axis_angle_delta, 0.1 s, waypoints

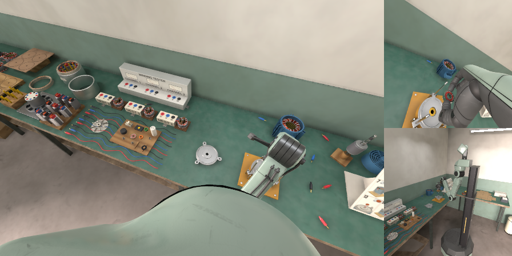R 508 -175 221, 4 1 -100, 89 -46 2, 14, tips 23 33 128, 24 79 131, 8 54 76, -14 52 68. Base. Head 19 54. Camera 99 23 848, 55 19 -81, 33 -94 0

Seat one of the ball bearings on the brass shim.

position: 0.1 -2.4 -5.5; rotation: -0.29 -0.08 -0.95 2.5; gripper: 0.0; thumb: 0.1 0.3 -0.1; index: 0.1 -0.5 -0.2; middle: 0.0 -0.1 0.1; ring: 0.0 -0.1 0.0
base: 0.0 0.0 0.0
head: -0.2 0.0
